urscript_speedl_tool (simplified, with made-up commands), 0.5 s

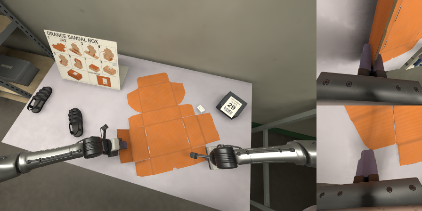R 255 724 1, 0 100 0, -9 0 100, 0. L -181 738 62, 54 83 12, 81 -55 19, 1. Base. Head 0 69. Camera 804, 0 93 36, 100 0 0

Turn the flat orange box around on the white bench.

right: speedl(in_tool([0.000, 0.000, 0.000, 0.00, 0.00, 0.00]), a=5)
right: rq_move(255)
left: speedl(in_tool([0.071, -0.043, -0.029, 0.00, -0.08, 0.11]), a=5)
left: rq_move(255)
set_base([0.000, 0.000, 0.000])
set_head([0.00, 0.00])
